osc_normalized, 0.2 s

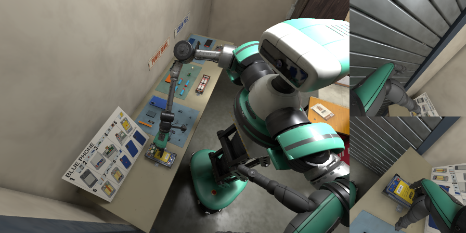R 436 -67 60, -5 -7 -100, 56 82 -9, 72, tips 15 -12 123, 15 106 124, 7 44 74, -10 40 66, -21 39 60. L 332 321 686, 73 -55 -40, -62 -79 -3, 96, tips 15 12 123, 21 -106 124, 4 -106 125, -13 -107 122, -28 -104 102. Base. Camera 431 342 1000, -8 -55 -83, -98 17 -2

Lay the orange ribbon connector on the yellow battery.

[0.016, -0.029, 0.023, 0.051, -0.080, 0.013, -0.22, 0.004, 0.057, 0.009, 0.000, -0.049, 0.005, 0.000, 0.000, 0.000, 0.000, 0.000, 0.000, 0.000, 0.000, 0.000, 0.000, 0.000, 0.000, 0.000, 0.000, 0.000, -1.00, 0.000, 0.000, 0.000, 0.000, 0.000, 0.000, 0.000, 0.000, 0.000, 0.000, 0.000, 0.000, 0.000, 0.000, 0.000, 0.000, 0.000, 0.000]
